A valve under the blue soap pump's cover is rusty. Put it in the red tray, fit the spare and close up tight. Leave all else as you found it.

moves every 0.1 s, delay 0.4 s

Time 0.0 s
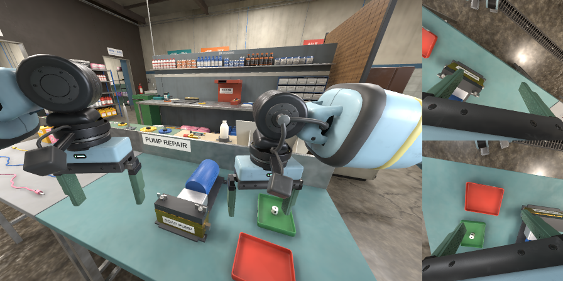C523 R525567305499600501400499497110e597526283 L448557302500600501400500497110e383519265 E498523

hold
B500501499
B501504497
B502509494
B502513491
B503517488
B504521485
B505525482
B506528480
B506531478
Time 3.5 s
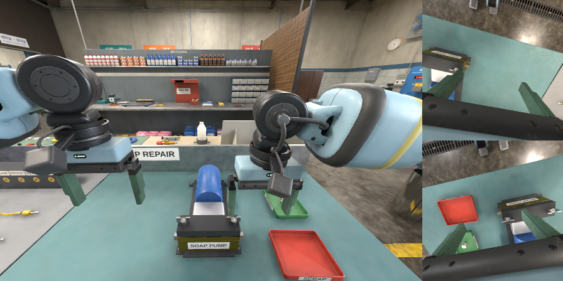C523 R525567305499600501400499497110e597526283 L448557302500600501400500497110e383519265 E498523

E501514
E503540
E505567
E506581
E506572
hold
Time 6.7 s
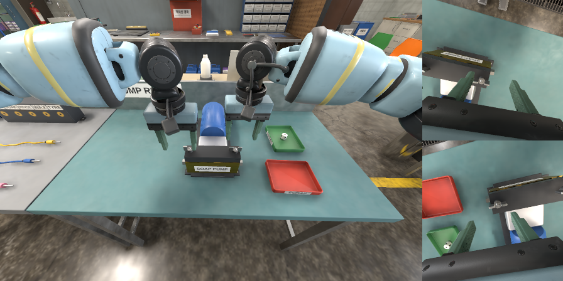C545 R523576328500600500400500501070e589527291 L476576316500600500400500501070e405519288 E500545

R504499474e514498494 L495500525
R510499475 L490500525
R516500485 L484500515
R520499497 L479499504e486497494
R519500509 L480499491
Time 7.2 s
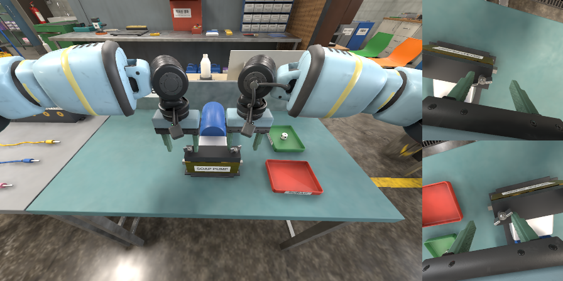C545 R524583322500600500400500502070e592529290 L476583323500600500400500502070e407524290 E500545

R514500520 L486500480
R503500525 L497500475
R493500525 L507500476
R483500515 L517500485
R479500503 L521500496
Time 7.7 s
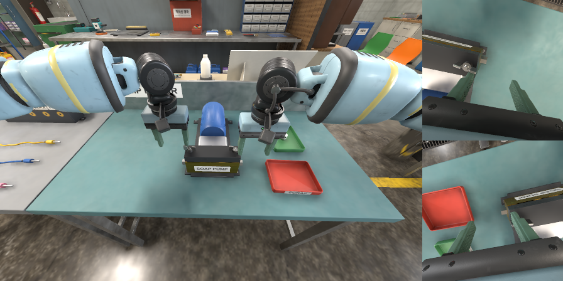C545 R532582320500600500400500502070e600529286 L468583326501600500400501502070e403524288 E500545

R481500491 L520500508
R486500480 L514500519e520499508
R497500475 L503500524
R507500475 L492500525
R516500485e518496491 L484500516
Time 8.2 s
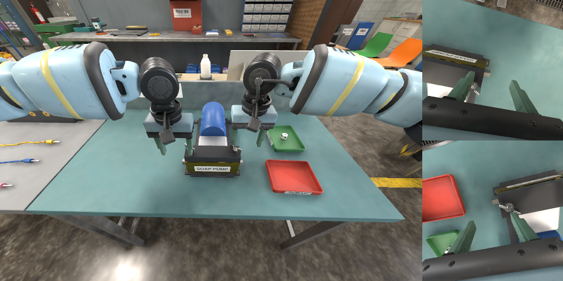C545 R526582327500600500400500502069e593530289 L474583318500600500400500502070e403524288 E500545

R520500497e518499491 L479500504
R519500510e512501494 L480500490
R514500520 L486500480
R503500526 L498499476
R493500525 L508500476e499494498
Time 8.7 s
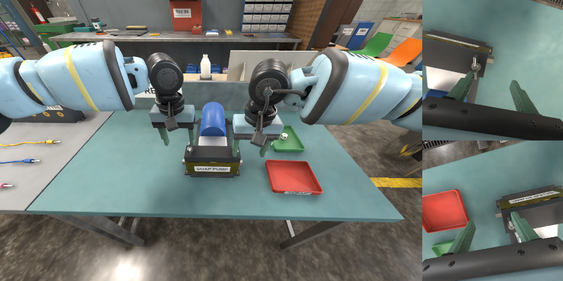C545 R528583317500600500400500502071e598529287 L472584328501600500400501502071e407525290 E500545

R483500515 L517501485
R479500502 L521500497
R481501490 L520500510
R487500480 L514500520
R498500475 L503500524
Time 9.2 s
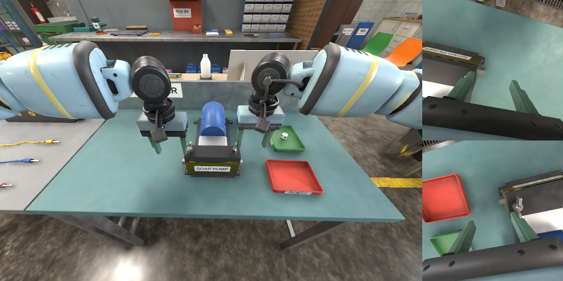C545 R530582327500600500400500502069e597530288 L470583318500600500400500502070e400523286 E500545

R508500476 L492500524
R517500486 L483500515
R521500498 L479500503
R519500510 L480500490e481495491
R513500520 L486500480
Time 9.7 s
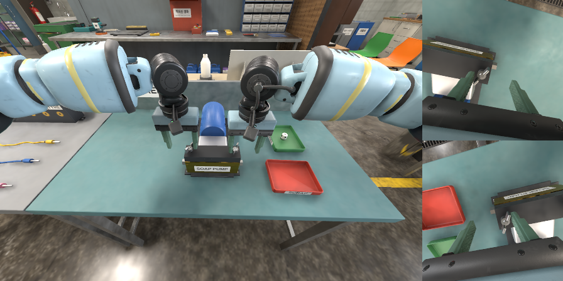C545 R525582319500600500400500502070e594529289 L475583326500600500400500502070e408524290 E500545

R502500525 L498500475
R492500524 L508501476
R483500514 L517500485
R479500502e482496507 L522500497
R481500489e491496503 L520500510
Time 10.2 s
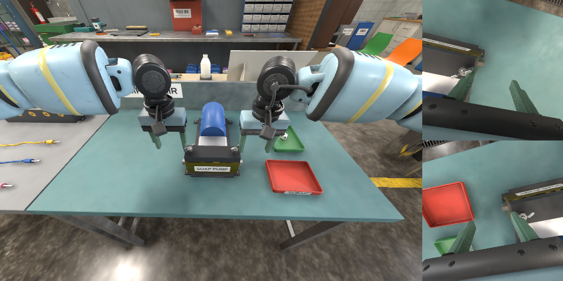C545 R533582323500600500400500502070e600530286 L467583323501600501400501501070e400524287 E500545

R488500479e499497500 L513500520
R499501475e509499496 L502500524
R508500476e517497492 L492500524
R517500486e520501491 L483501513
R521499499e517502492 L479500502
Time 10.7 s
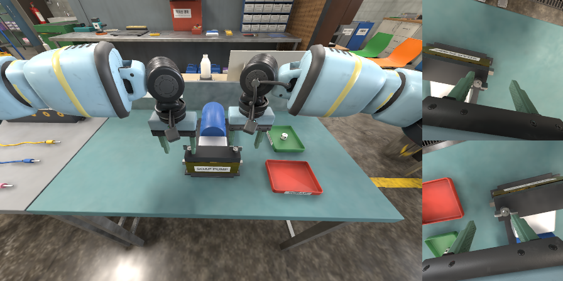C545 R525582325500600500400500502070e592530290 L475583321500600500400500502070e405523289 E500545

R519501512e511503495 L481500489
R512500522e502501499 L487500479
R501500525 L499500475
R491500523 L509500477
R483500513 L518500487
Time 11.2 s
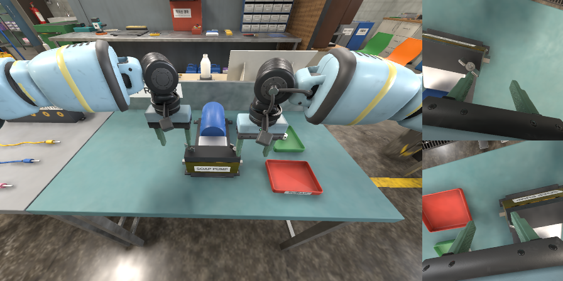C545 R531582318500600500400500502070e600529286 L469583327501600500400501502071e404525289 E500545

R479500501 L521500499
R482500488 L519500511e520497508
R488500478 L512500521
R499500475 L501500524
R508500478 L492501521
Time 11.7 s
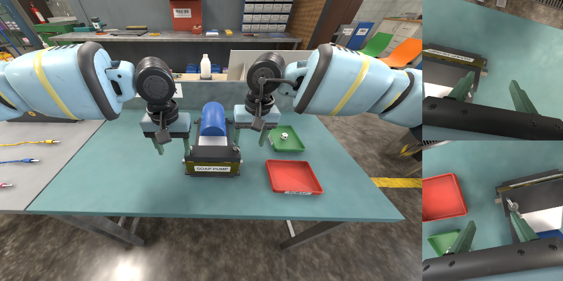C545 R528582327500600500400500502069e595530289 L472583318500600500400500502069e401524287 E500545

R507500487 L496500511
L505501499
L513502491
R500500500 L517502488
L515501489
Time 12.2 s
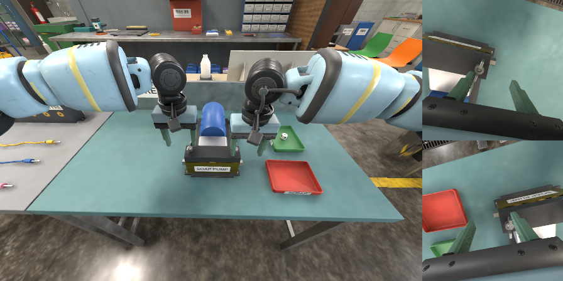C545 R526583317500600500400500502070e596529288 L474584328500600500400500502070e408525290 E500545

L510501492
R500500500 L505501496
hold
hold
L500500500500500500460
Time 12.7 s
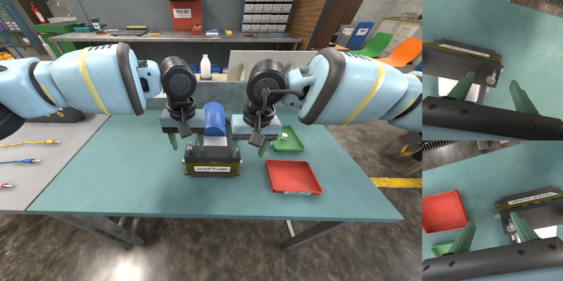C545 R526583317500600500400500502070e597530288 L481584323500600500400500502070e411525291 E500545

L500500500500500500460
L500500500500500500460
L500500500500500500460
L500500500500500500464
hold
hold
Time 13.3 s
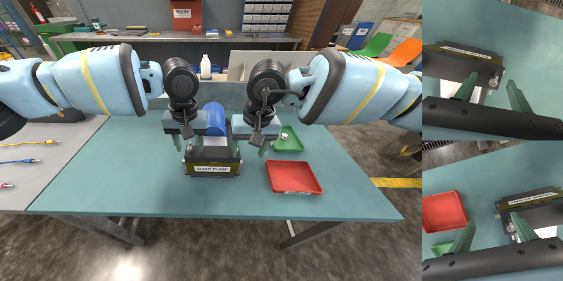C545 R526583317500600500400500502070e597530288 L482584323500600500400500502051e412525292 E500545

hold
L500500500500499500500
L501499500500493500500
L501497500500487500500e501495499
R497500502 L501491500500490500500
R493501505 L500485500
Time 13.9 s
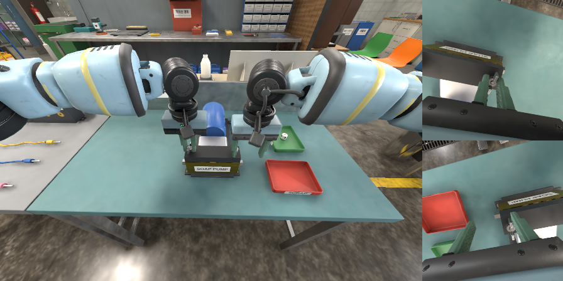C545 R526583317500600500400500502070e597530288 L482584323500600500400500502016e412525291 E500545

R486501510 L496479500500504500500
R482502512 L489476502500511500500
R484502510 L475482506500516500500
R490502507 L463493508499518500500e473501490
R495501504 L459502508499519500500e471504489
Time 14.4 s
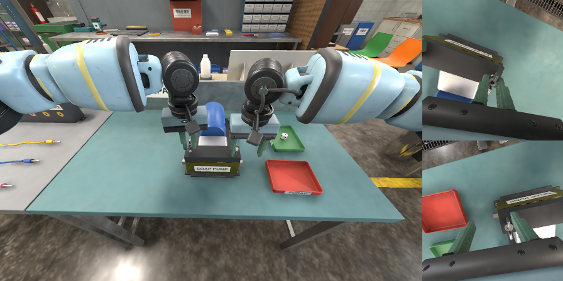C545 R525583318500600500400500502070e595530288 L482581323500600500401500489016e412522291 E500545

L462508508500519500500e474507490
L468516507500519500500
L475523505500519500500
L483530504500519500500
L489536502500519500500
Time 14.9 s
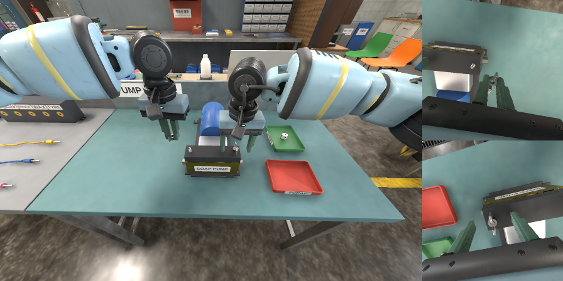C545 R518583322500600500400500502070e588530291 L468574325500600500401500517016e402521287 E500545

L494542501500519500500e496518501
L498544501500518500500
L500541501500516500500
L500534500500513500500
L500524500501508500500
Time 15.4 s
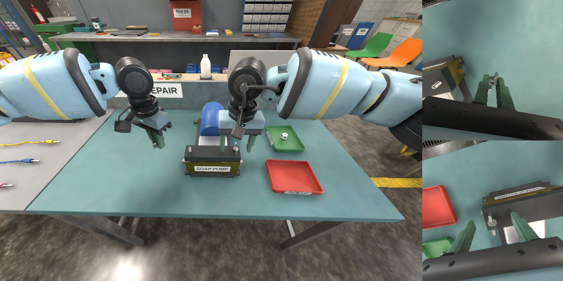C545 R518583322500600500400500502070e588530291 L455588328500600500414500551016e393530284 E500545

L500515500
L500507500
hold
hold
R500500500500500500460 L500502500499500500540
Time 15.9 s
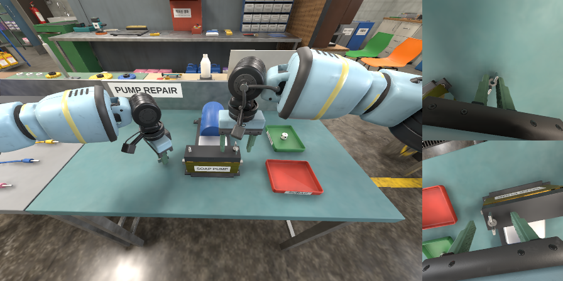C545 R518583322500600500400500502070e588530291 L455607328500600500431500572016e393539285 E500545

R500500500500500500460 L500502500500500500540
R500500500500500500460 L500502500500500500540
R500500500500500500460 L500500500500500500540
R500500500500500500463 L500500499500500500530
hold
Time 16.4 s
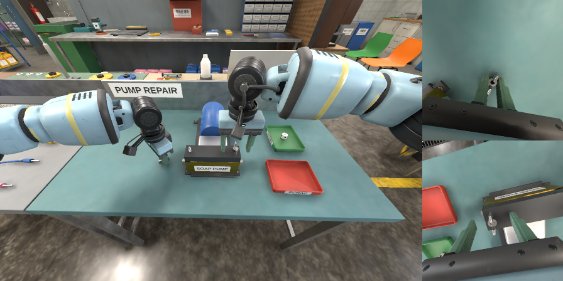C545 R518583322500600500400500502059e588530291 L455609328500600500431500573024e393540285 E500545

L500500500
hold
hold
hold
R500499500500496500500 L500496500
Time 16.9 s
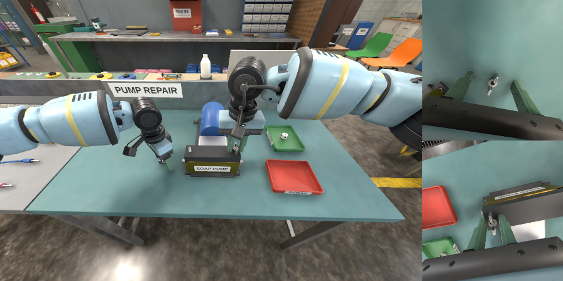C545 R518583322500600500400500502018e588530291 L455609328500600500431500573075e393540285 E500545

R500499500500488500500e501498499 L500490500
R500495500500487500500 L500478500500502500500
R500490500 L501464500500505500500
R503483503 L502454500500510500500e500477498
R508475507500501500500 L503448499500514500500e503474498
R518476515500502500500 L512451498499517500500e509476501
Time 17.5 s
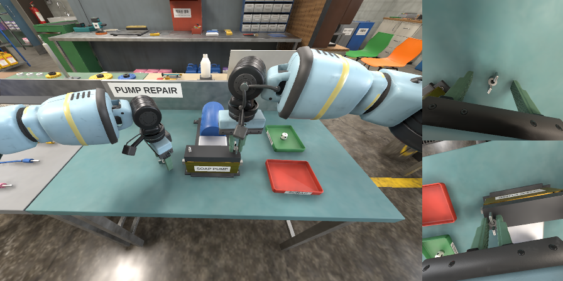C545 R518583322500600500400500494016e588530291 L455607328500600500431500573075e393539285 E500545

R529488526500503500500 L525460497499518500500
R537502533500504500500 L538473495500518500500
R538513533500504500500 L549486494500517500500
R532525527500504500500 L554496493500516500500e542495516
R522537519500504500500 L555500492500516500500e544496514
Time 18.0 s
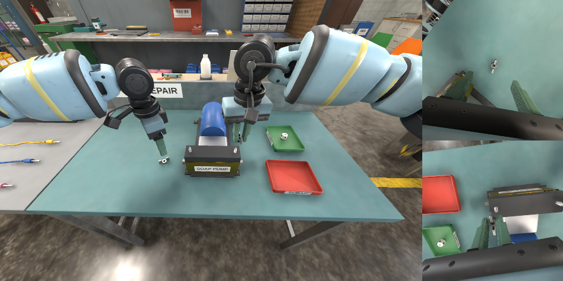C545 R522573326500600500401500489016e589526290 L457584328500600500448500585075e394528285 E500545

R513546512501504500500 L553503493500516500500e544500512
R505550505501503499500 L551508493500516499500e542505510
R501547501500502499500 L540518495500515499500e534510508
R499540500500502500500 L522529497500512500500e517515505
R499530500 L508531499500508500500e506516504
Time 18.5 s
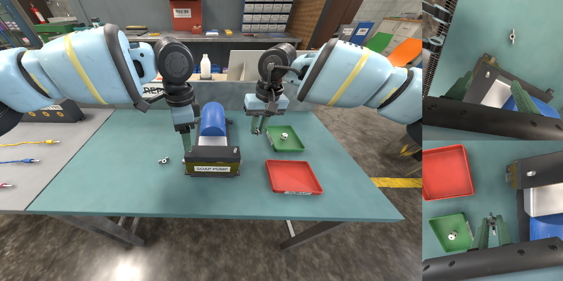C545 R539583341499600499400499497016e595532289 L482576324499600500477500597075e414523292 E500545

R499520499501501500500 L501524500e501513502
R500510499 L500514500
R500503500
hold
hold
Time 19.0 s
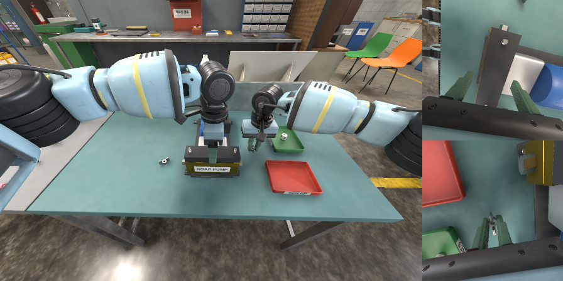C545 R541606342500600500400500501016e595543290 L500587322499600500502500600075e428530296 E500545

R500502500499500500529 L500501501500500500460
L500501500500500500460
L500500500500500500460
L500499500500500500460
L500499500500500500490
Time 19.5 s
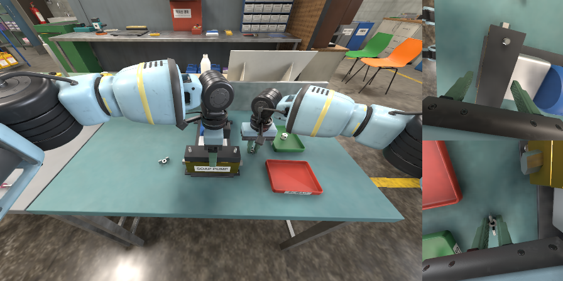C545 R541608342500600500400500502016e595544290 L500590322500600500502500600075e428531296 E500545

L500499500500500500490
R500497500 L500496500500500500490
R500492500 L500490500
R500483500501502500500 L500481500
R500473500500505500500 L500473500
R500466500500509500500e502480498 L497468499
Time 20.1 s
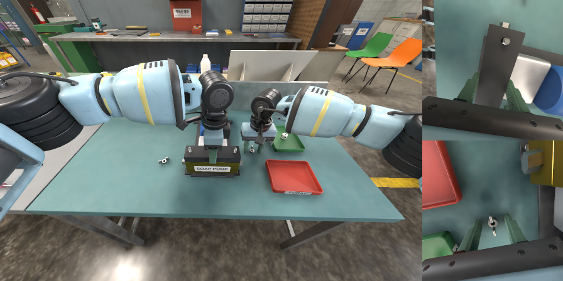C545 R541608342500600500400500502045e595544290 L500591322499600500502500600050e428531296 E500545

R500462500500514500500 L493466496e492482495
R500462498500517500500 L481472491e481484494
R499463497500517500500 L466484485e462490491
R499469492500517500500 L454496480e452497489
R498474487500517500500 L451499479e449499485
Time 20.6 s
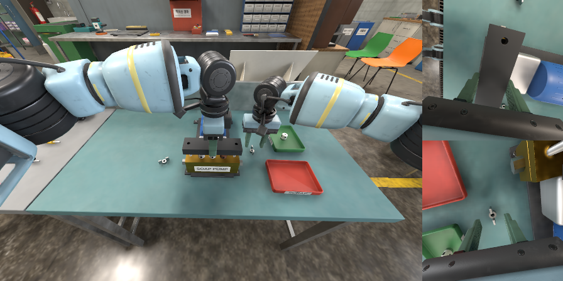C545 R540597342500600500400500510045e596538289 L499579322499600500502500600050e428526295 E500545

R498480482500517500500 L450500478e448501481
R497485476500517500500 L451500478e452503479
R496490472500517499500 L451502478e451505475
R496495471499515499500 L452507479500500500500e454509473
R497499475499512500500 L460520483e462514476
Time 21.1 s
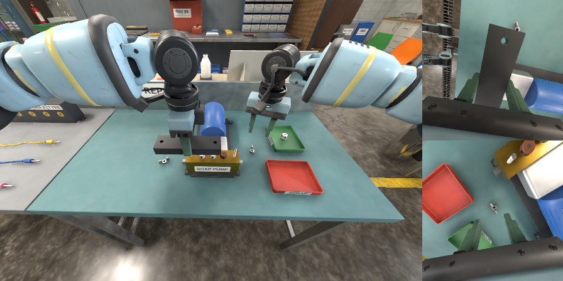C545 R540579339500600501409499541045e597529287 L481572314500600501502499600050e408522289 E500545

R498500483500508500500 L474537489e476518485
R499500491500504500500 L487548495
R500500497 L495552499
L499549500
L500541500
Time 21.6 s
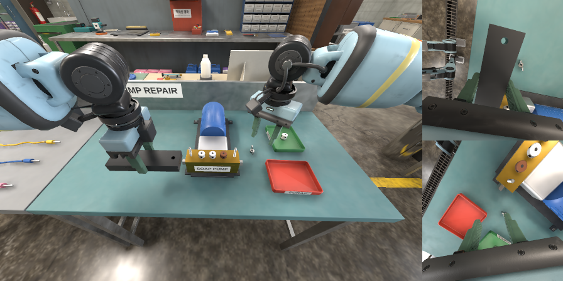C545 R538574325500600500424500565045e603525284 L456577302500600501502499600050e384526277 E500545

L500531500
L500520500e501507501
L500510500
L500503500
L500501499
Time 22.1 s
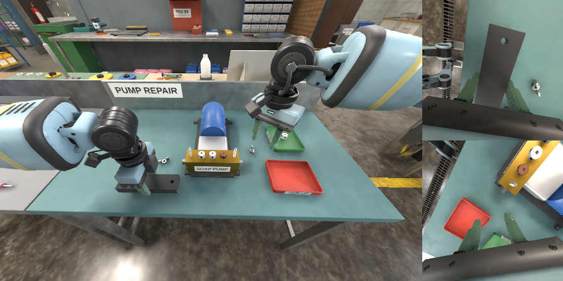C545 R538575322500600500426500568045e603525283 L452602301500600500502500600050e380539276 E500545

hold
hold
R495500500500501500500
R488500500500502500500
R476500500500503500500
R466500500500505500500
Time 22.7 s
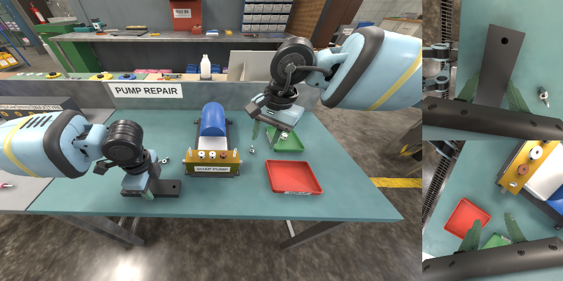C545 R538575322500600500426500568045e603525283 L452608301500600500502500600050e381541276 E500545

R458500501500506500500
R455502501500506500500
R458512500500507500500
R467522500500508501500
R481528500500506501500
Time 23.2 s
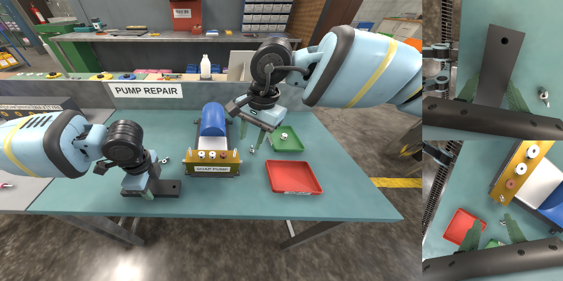C545 R526575322500600500431500572045e596524287 L452608301500600500502500600050e381541276 E500545

R493529501501503500500
R499523500
R500514500
R501507500
hold
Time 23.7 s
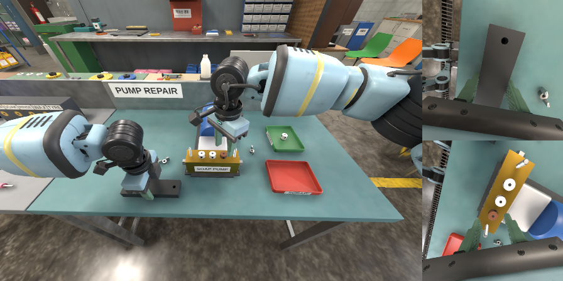C545 R509585323500600499440500580045e580528293 L452608301500600500502500600050e381541276 E500545

hold
hold
R500500500500500500460
R500500500500500500460
R500500500500500500460
hold
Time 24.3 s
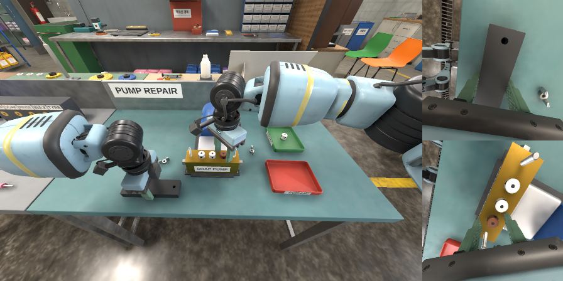C545 R509590323500600500440500580045e580532294 L452608301500600500502500600050e381541276 E500545

hold
hold
R500496500
R500490500e499491499 Le500500500
R500481500
R499471500
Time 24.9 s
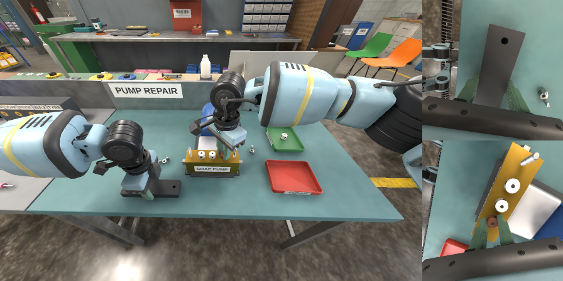C545 R509590323500600500440500580020e580532294 L452608301500600500502500600050e381541276 E500545

R505464500
R515464498
R529472496
R543488493
R550504492e545502483
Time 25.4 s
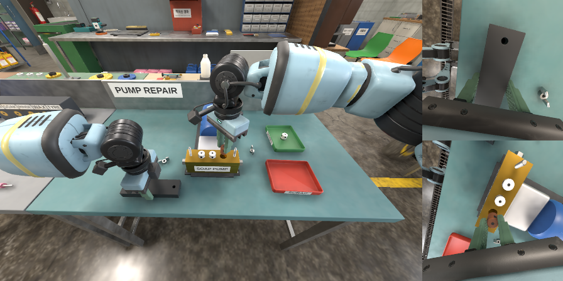C545 R509580323500600500440500580020e580526293 L452608301500600500502500600050e381541276 E500545

R552513492
R550518492
R547524492
R545528492
R544529493
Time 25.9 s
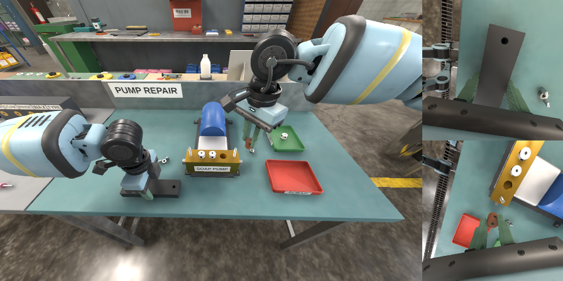C545 R529572319500600501440499580020e595522287 L452608301500600500502500600050e380541276 E500545

R543529493e530514475
R540528493e528511475
R532523494
R521515497
R511508498
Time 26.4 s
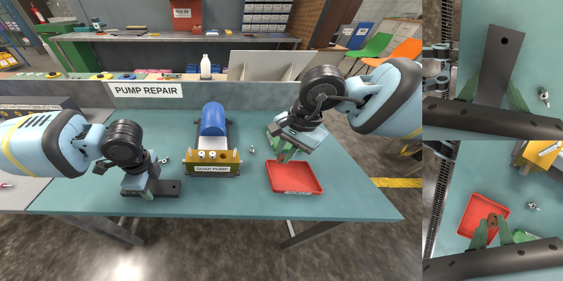C545 R555586315500600500440500580020e617531274 L452608301500600500502500600050e381541276 E500545

R504503500
hold
R500500500
hold
R500501500
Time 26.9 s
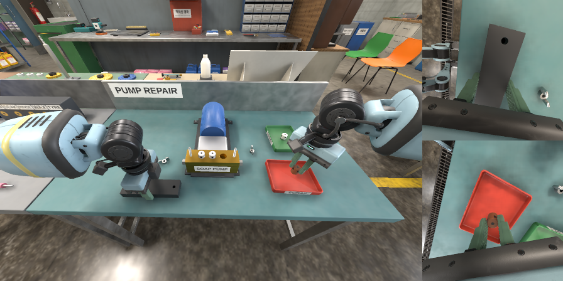C545 R567596313500600500440500580020e627536265 L452608301500600500502500600050e381541276 E500545

R500505500
R500511500
R500516500
R500516500
R499512500
R500507500
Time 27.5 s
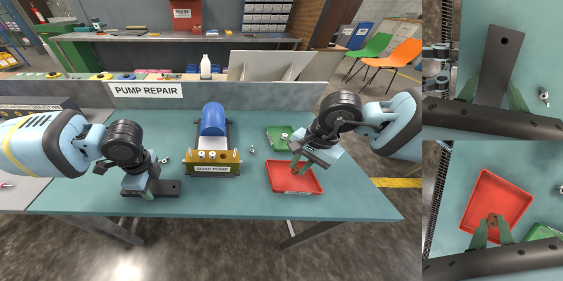C545 R568597313500600500440500580020e627537265 L452608301500600500502500600050e381541276 E500545

hold
hold
R500501501500500500530
hold
hold
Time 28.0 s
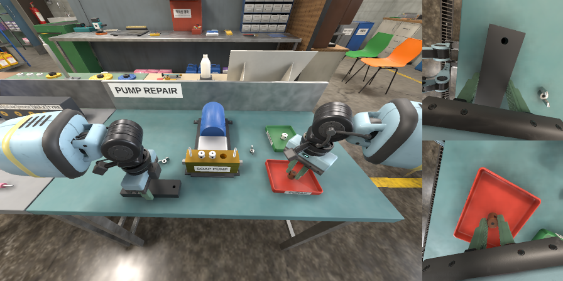C545 R567603313500600500440500580020e627539265 L452608301500600500502500600050e381541276 E500545

hold
hold
hold
R500497500
R500491500
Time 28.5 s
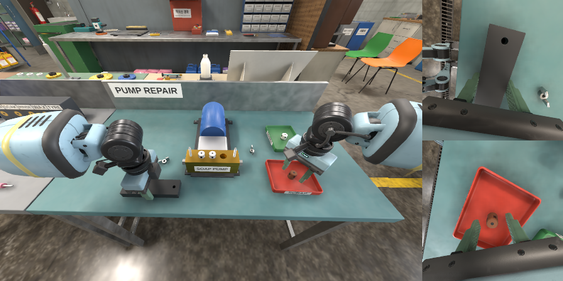C545 R567603313500600500440500580050e627540265 L452608301500600500502500600050e381541276 E500545

R500481502500499500500
R501470505500496500500
R504471517499492500500e494487506
R508484535499489500500e488490514
R511496548500488500500
R512500551500487500500
R511501551500487500500
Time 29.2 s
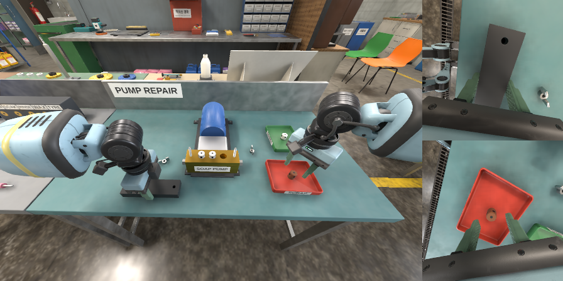C545 R568595314500600500438500578050e627537265 L452608301500600500502500600050e381541276 E500545

R511501552500487500500
R511501550500488500500
R511502546501489500500
R509502537501491500500
R506501525501494500500
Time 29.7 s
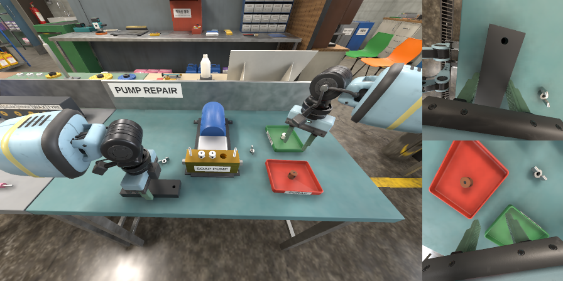C545 R573591337500600499422500562050e617535275 L452608301500600500502500600050e381541276 E500545

R503501514501496499500
hold
R500500501500500500500
hold
hold
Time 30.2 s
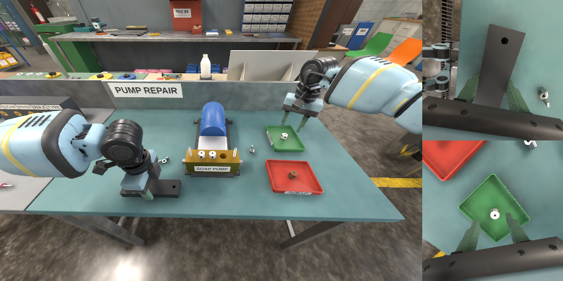C545 R579591359499600499412500547050e602537286 L452608301500600500502500600050e381541276 E500545

R499506500
R499512500
R499521500
R499526500
R499523500
